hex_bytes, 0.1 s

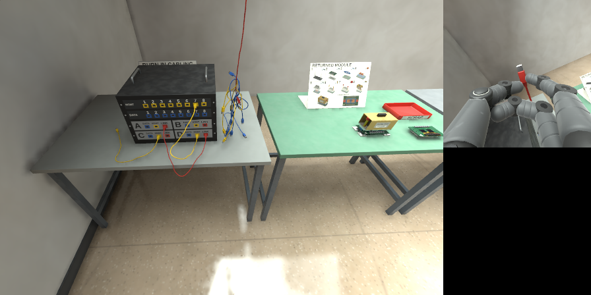R 89 -104 872, 1 26 97, 89 44 -13, 0, tips 0 0 169, 15 25 179, -15 -24 120. Base. Head -3 43. Camera 1572, 0 68 73, 100 0 0

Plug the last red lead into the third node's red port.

89E7B37E880E824807FFF800800800800800800800800800800800800800800
